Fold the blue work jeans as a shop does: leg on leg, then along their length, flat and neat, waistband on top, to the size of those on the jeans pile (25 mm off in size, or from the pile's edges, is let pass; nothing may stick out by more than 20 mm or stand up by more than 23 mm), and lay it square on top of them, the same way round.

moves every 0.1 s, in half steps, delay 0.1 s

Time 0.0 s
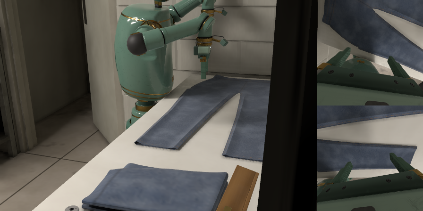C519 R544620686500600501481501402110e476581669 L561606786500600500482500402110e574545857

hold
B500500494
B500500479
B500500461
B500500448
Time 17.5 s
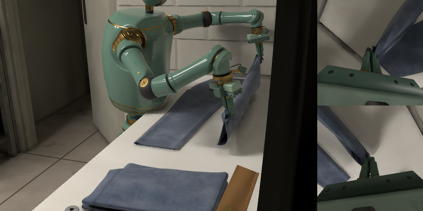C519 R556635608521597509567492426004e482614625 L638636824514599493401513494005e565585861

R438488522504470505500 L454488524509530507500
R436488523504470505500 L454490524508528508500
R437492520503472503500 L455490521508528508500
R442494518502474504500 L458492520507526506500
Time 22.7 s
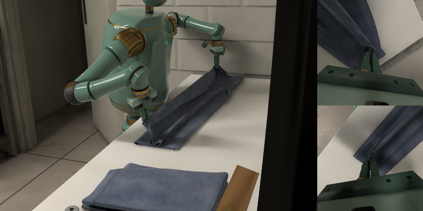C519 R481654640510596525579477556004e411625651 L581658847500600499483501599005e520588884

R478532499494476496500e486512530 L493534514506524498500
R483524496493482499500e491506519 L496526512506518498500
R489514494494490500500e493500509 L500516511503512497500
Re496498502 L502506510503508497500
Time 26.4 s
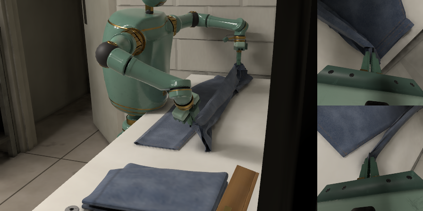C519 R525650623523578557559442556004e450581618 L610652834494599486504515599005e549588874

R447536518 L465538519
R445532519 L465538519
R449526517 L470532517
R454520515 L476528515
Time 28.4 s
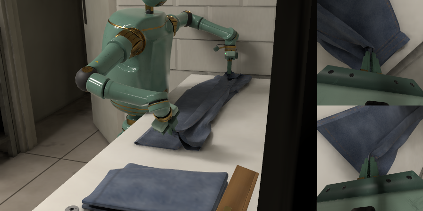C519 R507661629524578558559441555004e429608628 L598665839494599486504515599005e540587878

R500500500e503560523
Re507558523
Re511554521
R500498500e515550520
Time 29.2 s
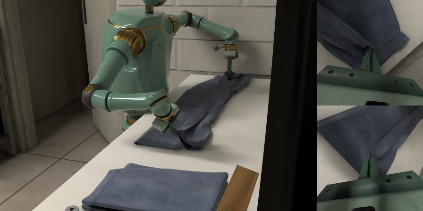C519 R508660629523578558560441555004e432624634 L599664839494599485503515599005e540587878

R517444489502508506500 L514462498501490502500
R521436487504510505500 L518458497501488502500
R524434484505512507500 L522454495501486502500
R530434483505512507500e523450471 L524454494501486502500
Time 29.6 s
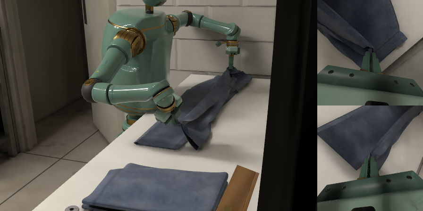C519 R511650628524578558565443550004e433616629 L601657838494599485496515599005e541586878

R534436483503512507500e529448471 L526456494502486504500
R536438483503512507500e530440472 L527458493502484504500
R538442482503512507500e533442475 L529462492501484502500
R540444481504514509500e540466481 L531464491501482502500
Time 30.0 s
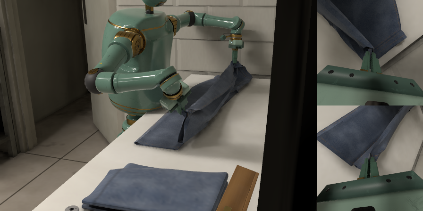C519 R517637625524577559572445543004e439604622 L606648836493599485486514598005e545586876

R542448480504514509500e553500486 L532466489501482502500
R547452478504514509500 L536466487503482501500
R552454478504514509500 L538466486503482503500
R552456478502514510500 L540468487502482504500e538488477
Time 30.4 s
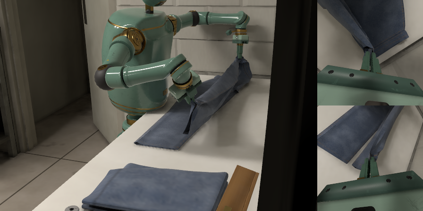C519 R527625620524576560580449533004e454602619 L614640833493599484473513595005e553586872

R550460479501512508500 L538472488501484502500e535488475
R543466480501512508500e556478494 L537474489502486499500
R526478485500510504500e526476495 L527482493503490501500
R510490492 L518486497502492499500
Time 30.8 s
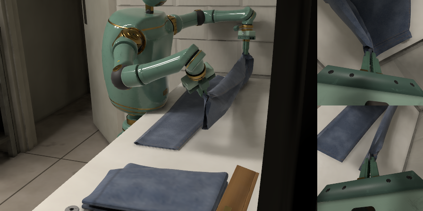C519 R537618616524577559585454525004e465599618 L622634830493598484463512592005e559584867

L508492499
L503496501
hold
hold
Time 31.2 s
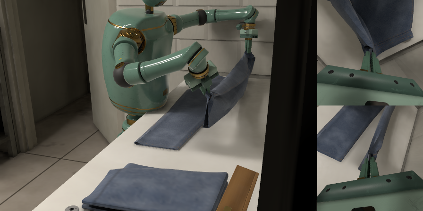C519 R538617616525577559585454524004e465599618 L623633830493599484461512591005e560584866

hold
hold
hold
hold
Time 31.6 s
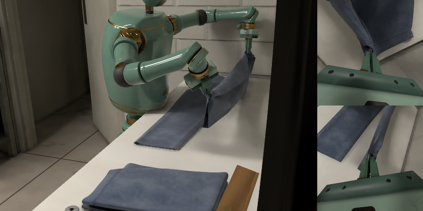C519 R538617616525577559585454524004e465599618 L623633830493598484461512591005e560584866

hold
hold
hold
hold
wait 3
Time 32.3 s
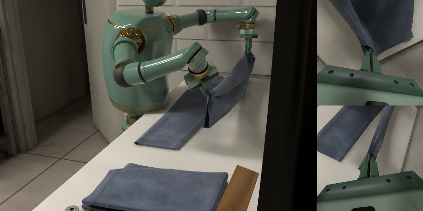C519 R538617616525577559585454524004e465599618 L623633830493598484461512591005e560584866

hold
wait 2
R495506498
R494512496
R491524495497498499500 L500500504502502499500
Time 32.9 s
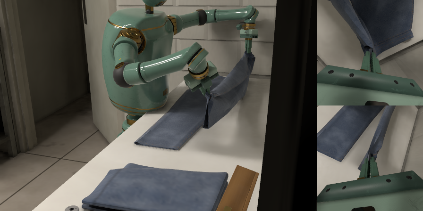C519 R538618616525577559585454524004e465599618 L623633830493598484461512591005e560584866

R487534495497496499500 L498502505502504499500
R481544495497494497500 L495504509500506500500
R476548495495494498500 L491506510499508498500
R471548499494492496500 L488508512501508497500
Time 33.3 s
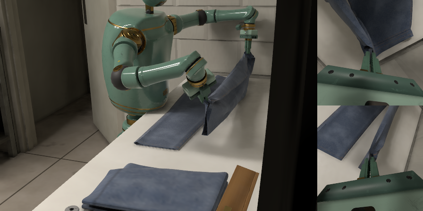C519 R536626615524577559584453528004e463602618 L623634830493598484465513593005e559584867

R468546502494492496500 L484510513501510497500
R461542505493490494500 L476514515501512497500
R456536510494488492500 L468516518501514497500
R451530512494488492500 L464516522501514497500
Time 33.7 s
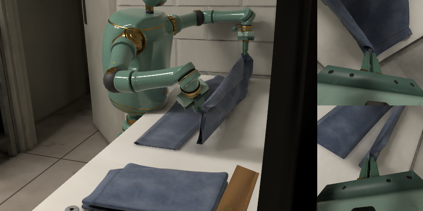C519 R530635617523578558580451535004e455604619 L618637832493598484473514595005e556585869

R449528513494488492500 L464518522501514497500
R452526514497488493500 L465522521501514497500
R452528514497490493500 L467526518501514497500
R452526516497490493500 L467528518501512497500
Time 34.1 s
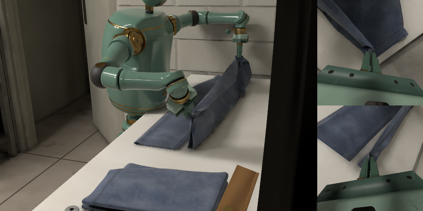C519 R521642620524578558573446542004e444600620 L611641835493598484483515597005e549586874

R455526517499488492500e483384501 L467528520503512497500e480502510
R457526516499488492500e495414504 L469532519501512497500
R457528511496492491500e488448507 L471534519501510497500
R455532512497492493500e484468509 L470536517501510497500
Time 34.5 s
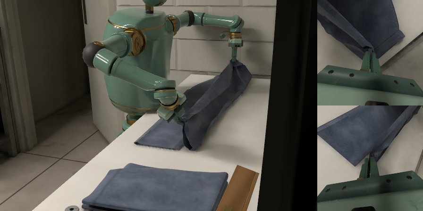C519 R512648624524576560567442546004e439580620 L604648838493598484491516598005e543586877

R456534514495492493500e486478508 L471538519501510497500
R458534513496492495500e488482507 L473542518501510497500
R460532513496492495500e488484507 L475542517501508497500
R462532512497494497500e487496505 L476540516501506497500
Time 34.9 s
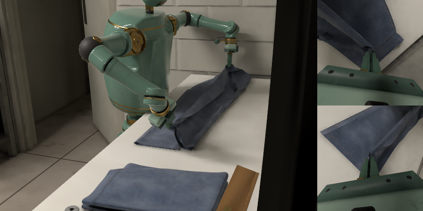C519 R504655628525576560562440550004e436575622 L598656840493598484498516599005e538587879

R467528509497496497500e487498505 L481536512501506497500
R478518505497496497500e491498504 L489526509
R484512503e493500503 L493518509504504498500
R491506499
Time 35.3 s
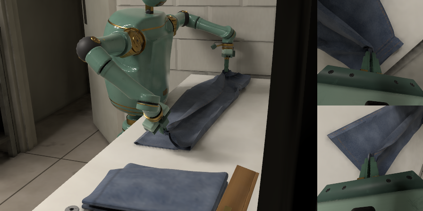C519 R498661630525576560559439553004e433576623 L594663842493598484502516599005e535587880

L498502505
hold
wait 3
R493498499
R489498500497498499500 L499500507
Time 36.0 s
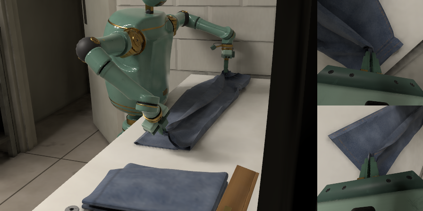C519 R498661630524576560559439553004e433576623 L594663842493598484503516599005e535587880

R482500503e490488506 L493500509
R474500506e486488508 L489502511
R471502508e484486509 L489502509
R470504506496500502500e486488508 L489504511499502498500
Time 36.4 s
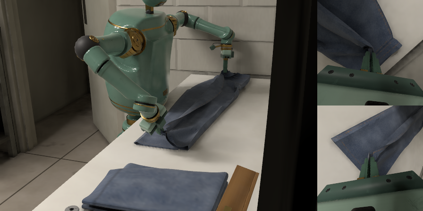C519 R495661631524576560559439553004e432574624 L593664843493598484503516599005e534587881

R470506506e486490508 L488508512
R473508507496498500500e488492507 L488510512
R474512506e488496507 L489514509
R476514504e488500507 L490518508
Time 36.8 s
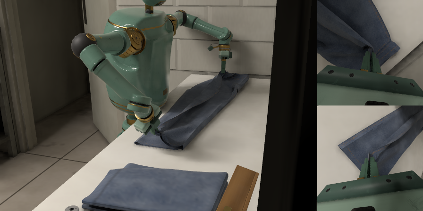C519 R489663634524577559558440554004e428573626 L590665844493598483503517598005e531586882

R481512501e491506504 L492516508
R487508501e493504503 L496512506
R493504499498500501500
hold
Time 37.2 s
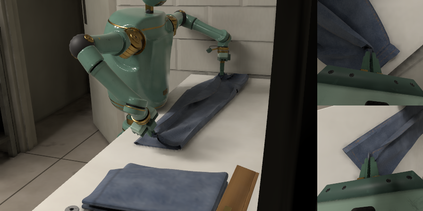C519 R487665635524577559558440554004e427574626 L588668845493598483503517598005e531586882

hold
hold
hold
hold
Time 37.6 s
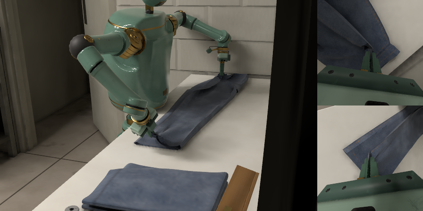C519 R486666635524577559559440554004e427574626 L588668845493598483503517598005e531586882

hold
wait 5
R493498499 L498500505
R489500500499502503500 L496502506
R483500501500504504500e488496507 L493502509504500498500
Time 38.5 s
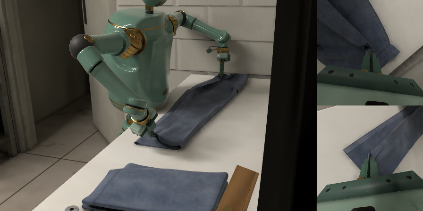C519 R486666635524577559559440554004e427574626 L588669845493598483503517598005e531586882

R479500502502506504500e486498508 L490502508
R484500503501506502500e488496507 L490500508
R486500502499504503500e492496506 L492500508
R491500499499502503500e492496506
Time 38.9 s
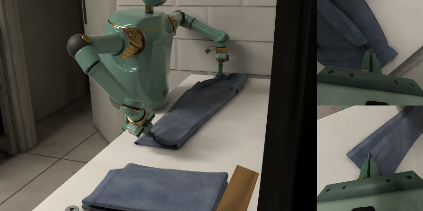C519 R483666636525576560562440551004e425574627 L586669846494598484503516599005e529586882

hold
hold
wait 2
R500500500500500500500 L500500500500500500500
hold
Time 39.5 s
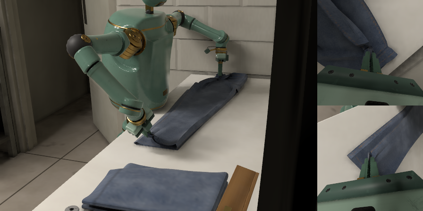C519 R483666636524576560563440550004e424574628 L586669846494598484503516599005e528586882

hold
hold
R500500500500500500500 L500500500500500500500
hold
hold
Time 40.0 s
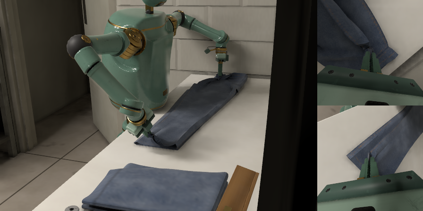C519 R483666637524576561563440550004e424575627 L586669845493598483503517598005e529586882

R497498499
hold
R495498498498500501514 L500500504502500499514
R493498494496500502507 L501500508504500500506
R490494491496500500525e490498506 L499498513508498499534
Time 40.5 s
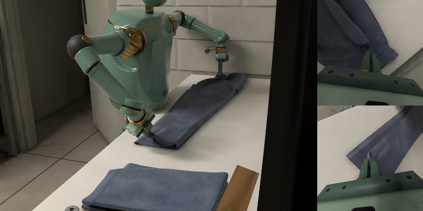C519 R483666636524576560563440550018e424574628 L586669845493598483503517598008e529586882

R485490491e483496511 L495492515509498496500
R481484486498500501526e483496511 L488482518513500495539
R474478479499502503500e483498511 L481470517517500493500
R471474471502504504503e476496516 L480460515517500493500
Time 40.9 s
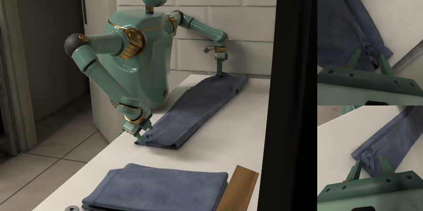C519 R480664634524577559563441551052e422574629 L585667848496599490503510599052e526586883

R472472470e478498516 L480456510516500496500
R481468471500506504500e480500515 L487454505510496498503
R490462472498510510500e480498515 L493454499506490498500
R496458476498512512500e482498514 L495456493502486499500
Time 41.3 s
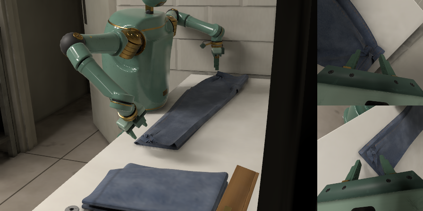C519 R475658628524578558566443549055e417573633 L581658850500600500502500600055e520584884

R501456478496512512500e487500510 L497458488500486500500
R507458480496512510500e490498508 L497460484501486502500
R509456481498510510500e497496503 L497462482501486502500
R509462485499508507500e501492502 L497468482500490500500
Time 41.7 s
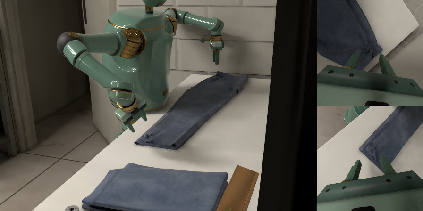C519 R475648623523581554575450543055e414572635 L581648847500600502491498600055e519582884

R507472491498506505500 L499476487500494500500
R503486497 L500488494500496500500
R502494499 L499496498
hold
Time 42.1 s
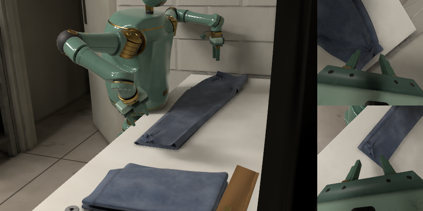C519 R476643621522583552579454541055e414571636 L580644845500600502486498599055e520581884

hold
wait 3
R501500502 L503500501
hold
hold
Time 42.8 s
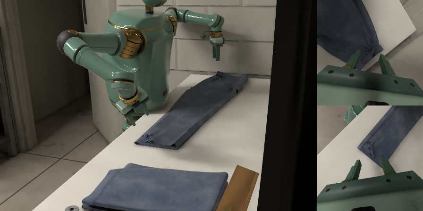C519 R477643621522582552578453541055e414571636 L581644845500600502486498599055e520581884

hold
R502502504 L499502498500500500497
R506504508498498501492 L501506497502502499500
R513510516494496500500 L502514495504504498494
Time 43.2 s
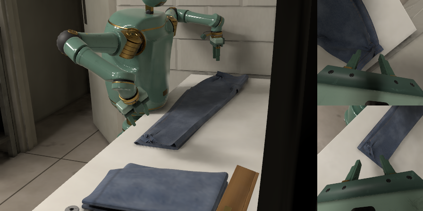C519 R477644622522583552578453541052e414571635 L581644845500600502486498599052e520581884

R519514525492494501491 L504520494506506498485
R524518531489492500500 L506526493509506496500
R527520534487492501489 L508530492511506495490
R527522534485492500500 L506530493512508497500
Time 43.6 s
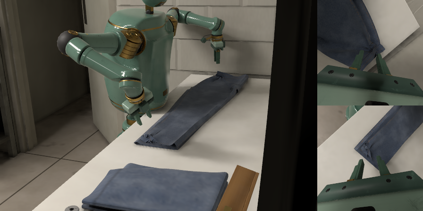C519 R481647627519586547577457548027e414572635 L582649844502600507490493599027e523582883

R526524537485490500488 L506530493512510497487
R524526536485488500500 L507532495511510495500
R523530534483488501494 L506534498513510495495
R519534531483490501500 L504536498513508495500
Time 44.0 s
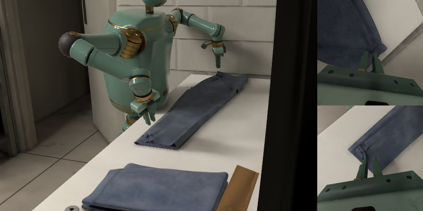C519 R487653635514592537572464560007e417573633 L583657843506598517498483599008e529583882

R516538528486490502500 L503536501513506495500
R513542525487490501500 L502536506511506495500
R509542522486492502493 L505534511509504496492
R500536515487492501500 L507530521509502496500
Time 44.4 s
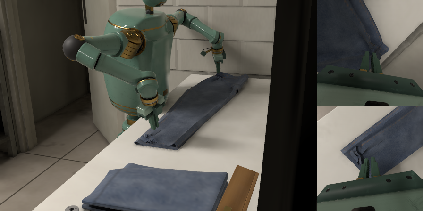C519 R490662641511595529568472568000e421576629 L584665844510596524501475597000e534585881

R489530505489492500500 L509524533509502496500
R472520490494496500500 L513516540
R457510481 L511508543
R457508479 L509510542
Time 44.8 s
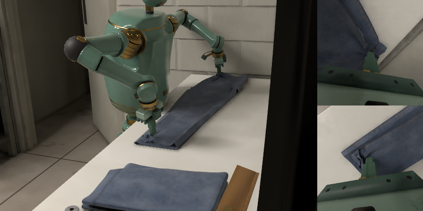C519 R487667640509597524566476571000e421576629 L586669850512595528502471596000e534585881

R464508481 L507514536
R477508486 L506514524
R487504490 L504510514
R494502496 L500504506
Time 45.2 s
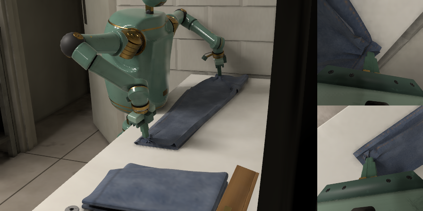C519 R480669637510597524566476571000e418573632 L587672857512595528502472596000e532584881

hold
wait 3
R500500500 L500500500
R500502500 L500502500
hold
